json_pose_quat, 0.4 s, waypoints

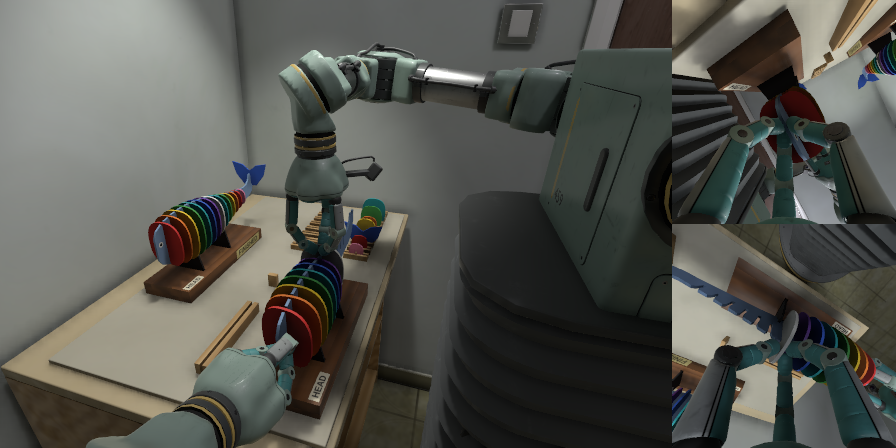R 421 -44 187, -3 -1 -100, 0 100 -1, 7, tips 0 -14 146, 8 6 145, -8 6 145. L 414 124 115, -1 -93 -36, 100 -1 -1, 0, tips 0 11 145, 5 -3 145, -5 -2 145. Base. Camera 252 441 472, 25 -86 -43, -96 -29 1
{"right": {"position": [0.421, -0.044, 0.187], "rotation": [0.015, 0.002, -1.000, 0.005], "gripper": 0.007, "thumb": [0.000, -0.014, 0.146], "index": [0.008, 0.006, 0.145], "middle": [-0.008, 0.006, 0.145]}, "left": {"position": [0.414, 0.124, 0.115], "rotation": [0.395, 0.586, 0.581, -0.404], "gripper": 0.000, "thumb": [0.000, 0.011, 0.145], "index": [0.005, -0.003, 0.145], "middle": [-0.005, -0.002, 0.145]}, "base": [0.000, 0.000, 0.000]}

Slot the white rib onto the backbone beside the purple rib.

{"right": {"position": [0.419, -0.031, 0.203], "rotation": [0.001, -0.002, -1.000, 0.000], "gripper": 0.023, "thumb": [0.000, -0.019, 0.147], "index": [0.018, 0.010, 0.146], "middle": [-0.018, 0.010, 0.146]}, "left": {"gripper": 0.025, "thumb": [0.000, -0.011, 0.131], "index": [-0.022, 0.013, 0.120], "middle": [0.022, 0.013, 0.120]}}
